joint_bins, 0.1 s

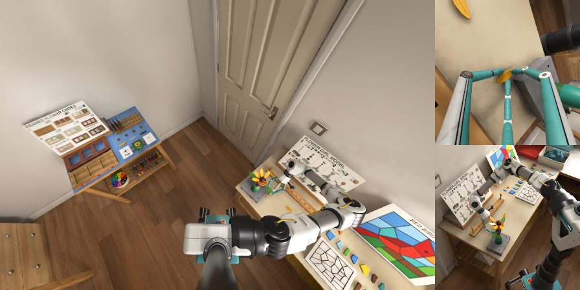R joints 52 77 -90 82 -69 77 98, 287 -402 17, -42 38 -83, 28 92 28, 23, tips 0 -18 200, 14 8 199, -16 10 200. Torso joints 418. Base. Camera 50 -11 1156, 49 1 -87, 2 -100 -1

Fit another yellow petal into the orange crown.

128 128 128 128 128 128 128 7 128 129 128 127 127 128 129 127 128 128 128 128 128
